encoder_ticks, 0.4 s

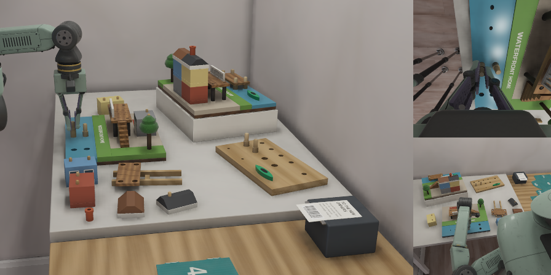R joints -119 99 74 131 73 96 77, 439 276 64, 0 0 -100, 100 -1 0, 9. Torso joints 580. Base. Camera 438 -1396 645, 21 91 -36, 98 -22 2
694,3169,2894,3533,2883,3141,2921,9,580,0,0,2048

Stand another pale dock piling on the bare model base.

693,3162,2909,3539,2898,3133,2919,7,580,0,0,2048
